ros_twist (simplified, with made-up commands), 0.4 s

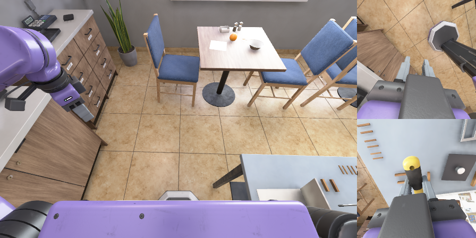R 134 -705 121, 0 0 -100, -100 -3 0, 31. L 379 301 316, 0 0 -100, -71 -70 0, 34. Base. Head 0 57. Camera 120 0 683, 54 0 -84, 0 -100 0

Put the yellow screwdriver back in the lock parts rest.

right_twist: {linear: {x: -0.001, y: -0.001, z: -0.159}, angular: {x: 0.01, y: 0.00, z: 0.00}}
right_gripper: {position: 0.000}
left_twist: {linear: {x: 0.000, y: 0.000, z: 0.000}, angular: {x: 0.00, y: 0.00, z: 0.00}}
left_gripper: {position: 0.034}
cmd_vel: {linear: {x: 0.000, y: 0.000}, angular: {z: 0.000}}
head: {pan: 0.00, tilt: 0.00}
